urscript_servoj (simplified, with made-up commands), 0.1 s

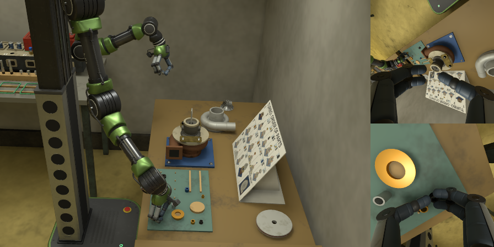R joints 49 10 57 34 -81 61, 370 -476 1, -3 -6 -100, -50 -87 7, 3, tips 0 -11 129, 12 10 131, -12 9 131. L joints 0 -25 142 0 -88 -116, 352 140 322, 13 -58 -81, 60 69 -40, 21, tips 0 19 129, 12 -18 131, -12 -19 130. Torso joints 830. Base. Camera 424 -1662 1184, 2 85 -53, 100 0 4
right: servoj([0.8573, 0.1684, 0.9903, 0.5973, -1.4191, 1.0600])
right: rq_move(249)
right: set_thumb([0.000, -0.011, 0.129])
right: set_index([0.012, 0.010, 0.131])
right: set_middle([-0.012, 0.009, 0.131])
left: servoj([0.0016, -0.4306, 2.4764, 0.0017, -1.5396, -2.0235])
left: rq_move(213)
left: set_thumb([0.000, 0.019, 0.129])
left: set_index([0.012, -0.018, 0.131])
left: set_middle([-0.012, -0.019, 0.130])
set_torso([0.830])
set_base([0.000, 0.000, 0.0000])

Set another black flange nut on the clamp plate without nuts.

right: servoj([0.8567, 0.1480, 1.0543, 0.5941, -1.4548, 1.0850])
right: rq_move(255)
right: set_thumb([0.000, -0.009, 0.128])
right: set_index([0.012, 0.008, 0.130])
right: set_middle([-0.012, 0.008, 0.130])
left: servoj([0.0017, -0.4312, 2.4766, 0.0018, -1.5387, -2.0237])
left: set_index([0.012, -0.019, 0.131])
left: set_middle([-0.012, -0.018, 0.130])
set_base([0.000, 0.000, -0.0001])
